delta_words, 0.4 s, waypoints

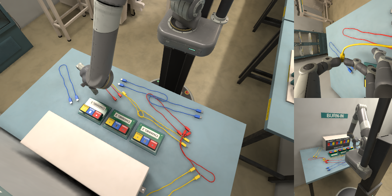R -309 690 513, -48 70 53, 57 71 -42, 5, tips 0 -17 158, 30 94 177, 0 11 160, -30 94 176. Base. Camera 839, 1 87 49, 100 -1 0

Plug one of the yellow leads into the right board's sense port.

R right 16 up 5 near 59 tipaway 14 ccw 19 tipright 9 close 5t500511494i500499500m500484490r500500501 B500500500
